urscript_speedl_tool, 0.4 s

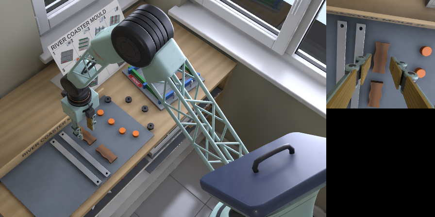R -201 1423 826, 1 100 0, 65 0 76, 50. Camera 2289, 8 83 56, 100 -9 0

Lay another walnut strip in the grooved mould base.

speedl(in_tool([-0.001, 0.000, 0.058, 0.00, 0.00, 0.00]), a=5)
rq_move(183)
